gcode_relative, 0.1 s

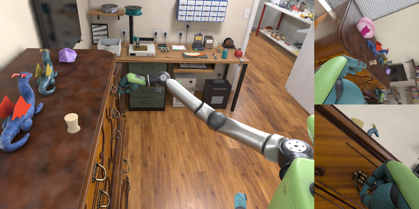R 820 -403 49, 67 24 -70, 66 25 71, 0, tips 16 41 121, 18 53 122, 6 43 72, -10 40 63, -21 39 57. L 386 280 332, 36 -92 13, -87 -29 39, 96, tips 15 12 123, 21 -106 124, 4 -106 125, -13 -107 122, -28 -104 102. Camera 410 468 635, 20 -80 -57, -96 -27 4

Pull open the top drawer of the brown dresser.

T1 G91 G1 X2.9 Y1.2 Z-3.1 A0.0 B0.0 C-0.2 S10.1
T1 M100 (thumb) -0.2 -1.7 0.7
T1 M100 (index) -0.5 1.5 0.5
